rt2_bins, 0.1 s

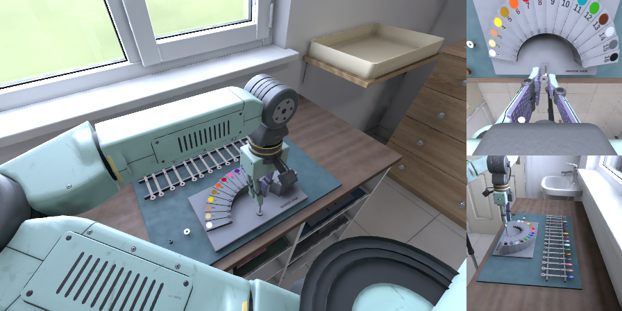R 497 -125 116, 0 1 -100, -8 -100 -1, 13. Base. Camera 273 91 546, 60 -38 -70, -57 -82 -3

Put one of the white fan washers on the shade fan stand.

0 128 127 126 128 128 128 255 128 128 128
